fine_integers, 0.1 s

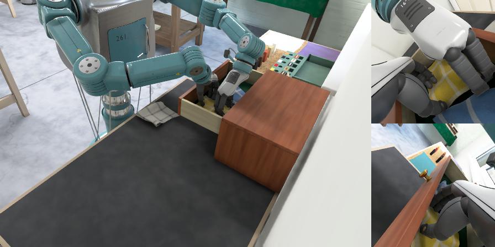R 542 -4 129, 9 2 -100, -4 100 2, 41, tips 14 19 124, 21 77 124, 4 75 125. L 619 -5 130, 5 2 -100, -3 100 2, 43, tips 15 -18 124, 21 -76 124, 4 -74 125. Base. Camera 926 -669 687, -43 61 -67, 78 62 6
54202,-383,12900,-534,30461,336,4148,1408,1949,12383,2079,7697,12438,412,7497,12518,61851,-525,12982,-405,30886,303,4266,1527,-1755,12436,2089,-7630,12441,399,-7412,12490,0,0,0

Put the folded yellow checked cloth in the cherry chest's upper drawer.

54219,-428,12796,-526,30468,341,4555,1538,1559,12442,2082,7631,12500,413,7559,12516,61803,-392,12820,-394,30897,306,4827,1526,-1777,12429,2021,-8253,12353,399,-7772,12460,-1,-1,-1
